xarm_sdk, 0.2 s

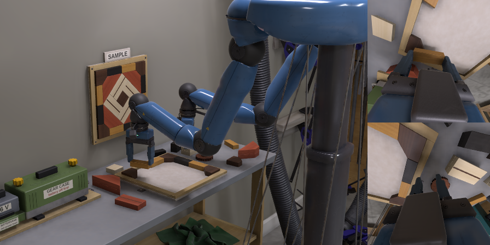R 520 -31 74, 0 -1 -100, 59 -81 1, 36. L 529 239 82, -1 -1 -100, -95 -31 1, 77. Base. Camera -868 1646 852, 61 -73 -30, -76 -64 0
right.set_servo_cartesian([520.2, -31.3, 74.0, 179.7, 0.2, 36.0])
right.set_gripper_position(330)
left.set_servo_cartesian([529.1, 239.2, 82.2, 179.5, -0.3, -72.2])
left.set_gripper_position(692)
base.move(0.0, 0.0, 0.0)

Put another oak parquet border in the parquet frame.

left.set_servo_cartesian([511.6, 255.7, 77.9, 179.5, -0.3, -81.2])
left.set_gripper_position(604)
base.move(0.0, 0.1, 0.0)
